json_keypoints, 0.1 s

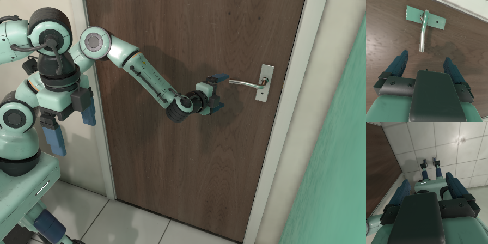R 297 13 1167, 0 0 -100, 0 -100 0, 94. L 483 532 1014, 32 93 -19, 1 -20 -98, 94. Camera 688 -394 1619, -27 73 -62, 93 37 3
{"right": {"points": [297.0, 13.4, 1287.3, 297.1, 70.4, 1167.3, 297.1, -43.6, 1167.3]}, "left": {"points": [444.5, 420.3, 1036.7, 483.2, 520.4, 958.4, 482.6, 543.1, 1070.2]}}

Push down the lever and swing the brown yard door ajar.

{"right": {"points": [297.1, 13.5, 1287.3, 297.1, 70.5, 1167.3, 297.1, -43.5, 1167.3]}, "left": {"points": [460.6, 438.0, 1014.7, 510.8, 545.8, 955.5, 502.7, 551.6, 1069.1]}}
